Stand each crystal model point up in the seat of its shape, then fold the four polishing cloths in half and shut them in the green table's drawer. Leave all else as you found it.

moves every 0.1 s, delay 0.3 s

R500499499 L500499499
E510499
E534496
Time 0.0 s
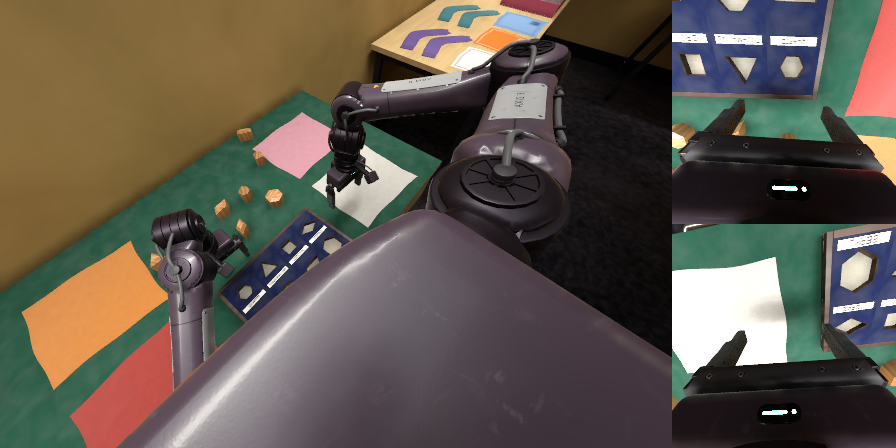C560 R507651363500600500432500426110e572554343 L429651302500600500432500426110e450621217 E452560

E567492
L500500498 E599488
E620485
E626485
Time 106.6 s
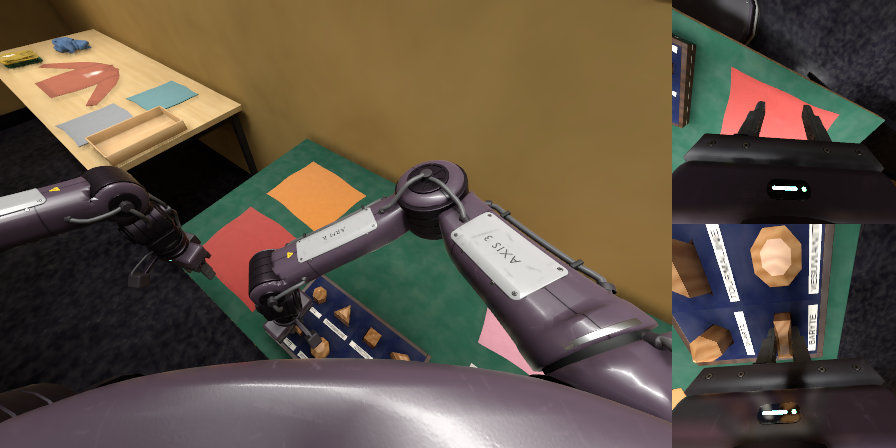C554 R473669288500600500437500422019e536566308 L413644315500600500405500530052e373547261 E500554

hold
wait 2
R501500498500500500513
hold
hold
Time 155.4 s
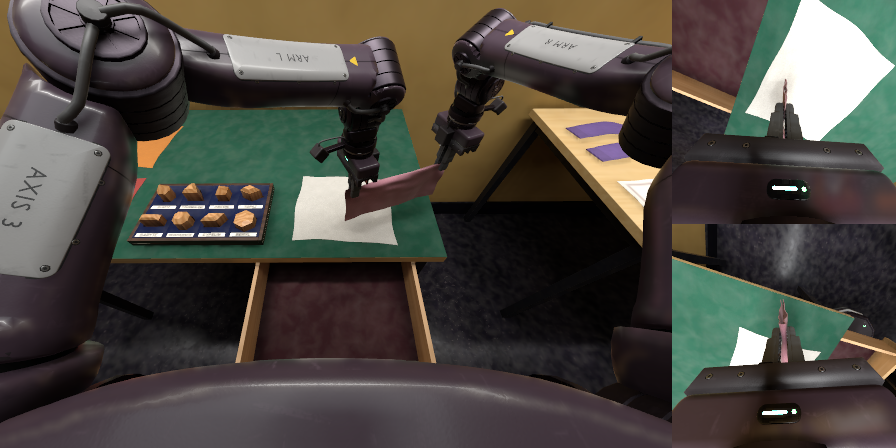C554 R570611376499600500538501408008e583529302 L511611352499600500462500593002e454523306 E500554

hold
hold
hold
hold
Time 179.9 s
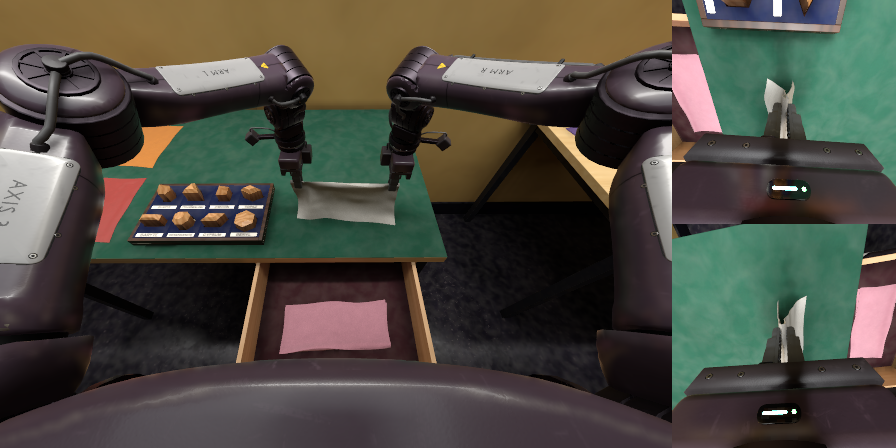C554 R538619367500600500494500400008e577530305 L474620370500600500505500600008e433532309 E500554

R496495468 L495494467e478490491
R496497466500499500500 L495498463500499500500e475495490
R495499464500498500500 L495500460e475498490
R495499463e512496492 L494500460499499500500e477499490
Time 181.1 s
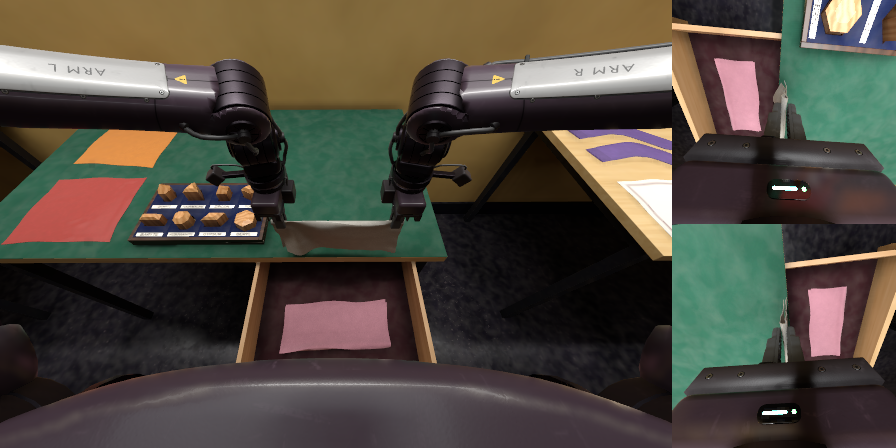C554 R533612329500600500499500400008e593518293 L468612329500600500501500600008e406519295 E500554

R500530494 L500530494
R500532496e499521510 L500532496
R500531497500499500500 L500531497
R500529497 L500528498
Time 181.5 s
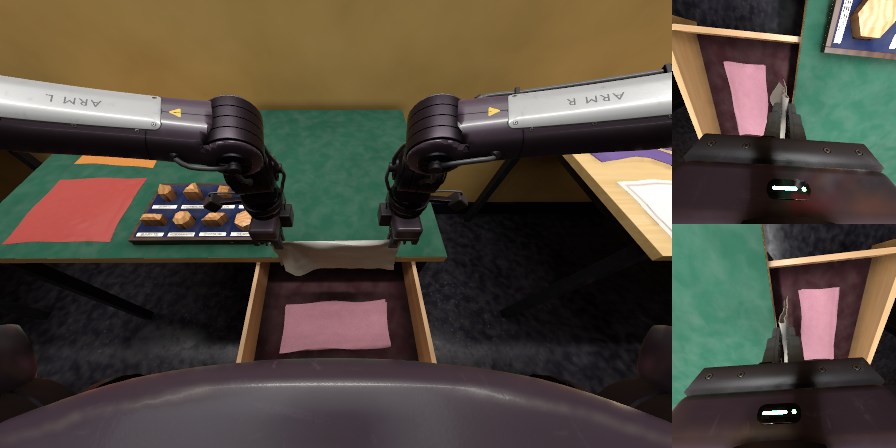C554 R532621321500600500500500400008e595522295 L467621321500600499500501600008e404523295 E500554

R500525498 L500525498
R500518498 L500519498
R500511498 L500512498500499500500
R501506498 L500505499
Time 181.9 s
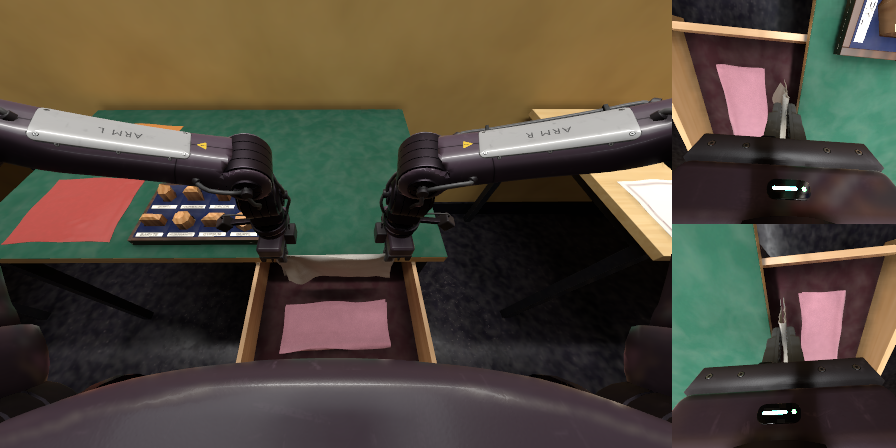C554 R532634320500600499501499400008e593531299 L467634320500600499500501600008e405530299 E500554

hold
R500499499
hold
hold
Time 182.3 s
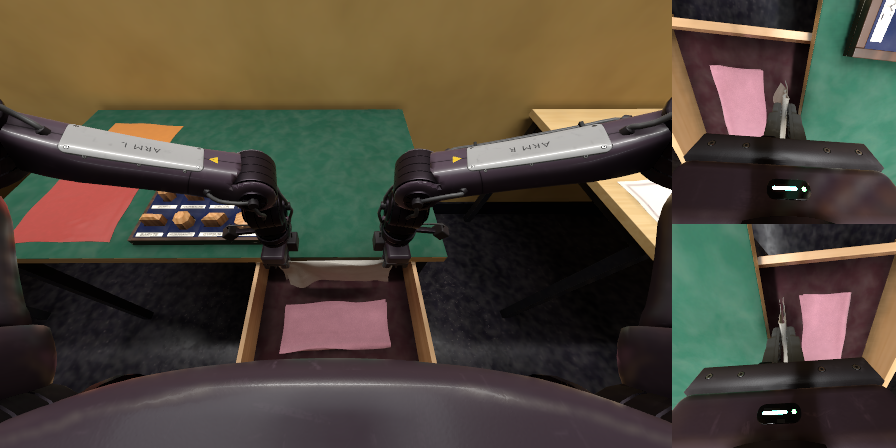C554 R532641320500600499500499400008e593534300 L467641319500600499499501600008e406534300 E500554

hold
hold
L501500500
hold
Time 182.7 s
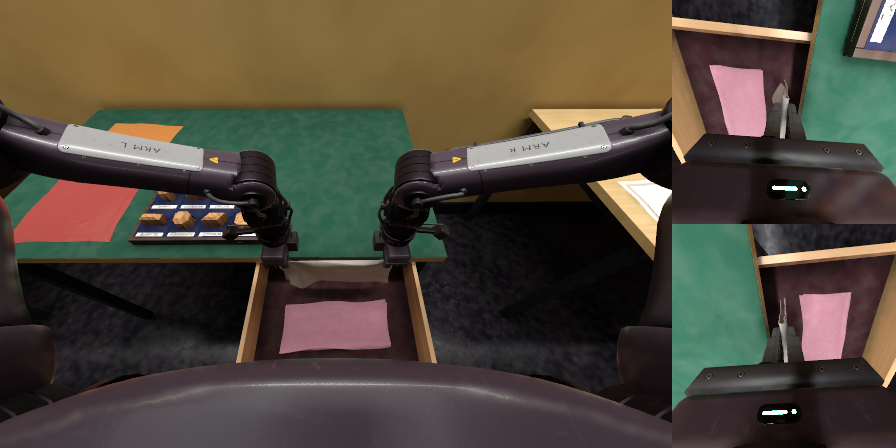C554 R532641320500600499500499400008e593534300 L467641320500600499499501600008e406534300 E500554

L500499499
hold
hold
hold
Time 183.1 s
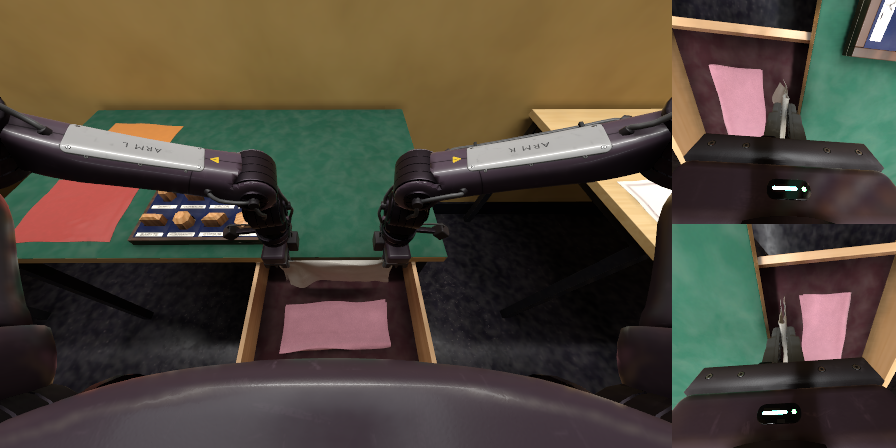C554 R532641320500600499500499400008e593534300 L467641320500600499499501600008e406534300 E500554

R500500499 L500500499
R500503499 L500502499500501500500
R500506499500501501500 L500506499
R500509499 L500510498501501500500
R500513498 L500513497
R499514497 L500514496
R499514495501500500500 L499514495
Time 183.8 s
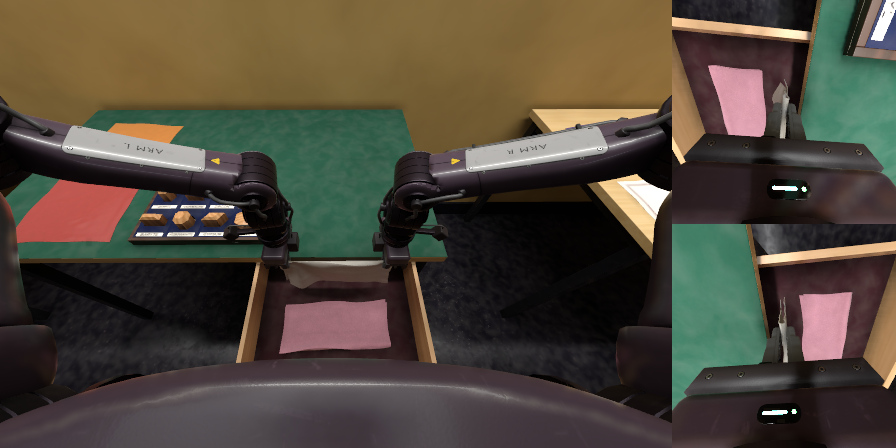C554 R532642320500600499500499400008e593535300 L468642320500600499500501600008e407535301 E500554

R500513492e496505503 L499513492
R500511489 L500511490
R500510489 L500510488
R501510488 L500510488
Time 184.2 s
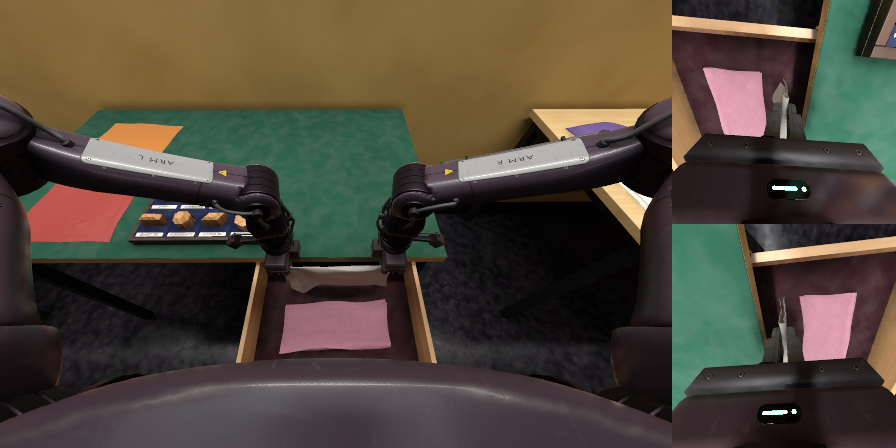C554 R532648319500600500500500400008e592539301 L467648318500600500501500600008e407539302 E500554

R500509488e502513501 L500510488e498512500
R500509488e504517500 L500509488e496516499
R500509488e503514500 L500509488e497514499
R500509487 L500508487
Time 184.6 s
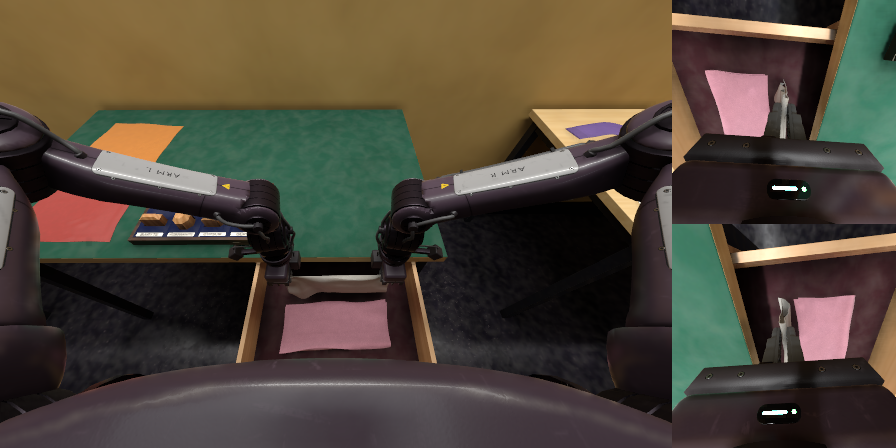C554 R532653314500600500500500400008e592541302 L467653314500600500501500600008e407542302 E500554

R500508487 L500508487
R500508487 L500508487
R500508487 L500508487
R500508487 L500508487
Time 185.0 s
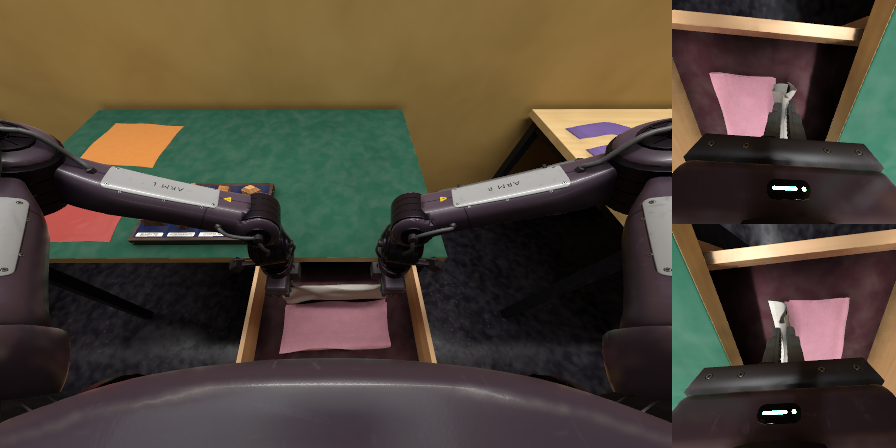C554 R532658309500600500500500400008e593547302 L467658309500600500501500600008e406547302 E500554

R500508487 L500508486
R500508486 L500508487
R500508486 L500508487
R500508487 L500508487
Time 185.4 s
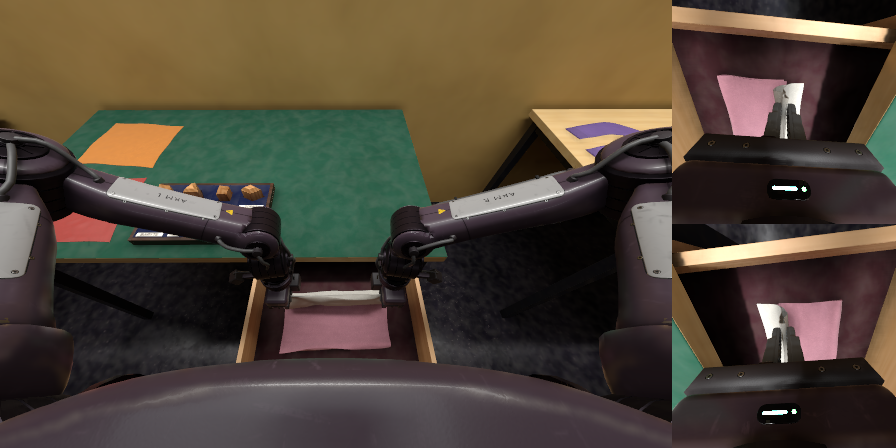C554 R532662304500600500499500400008e593550302 L467662304500600500500500600008e406550302 E500554

R500507487 L500508487
R500508487e500510499 L500508486
R500508487e503516497 L500508487e498515496
R500508487e503514497 L500508487e497516496
